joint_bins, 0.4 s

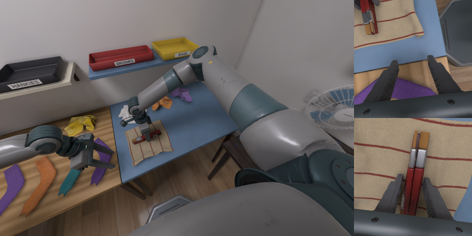R joints 93 12 -120 97 89 -60 -9, 558 -11 16, 0 -1 -100, 100 6 0, 42. L joints 81 56 -99 130 81 -62 -16, 450 177 89, 0 -34 -94, -100 0 0, 61. Torso joints 706. Base. Head -23 49. Camera 128 -28 648, 60 -25 -76, -38 -92 0

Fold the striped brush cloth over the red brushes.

128 128 128 128 129 127 128 71 128 128 128 128 128 128 128 121 128 128 128 128 128 128
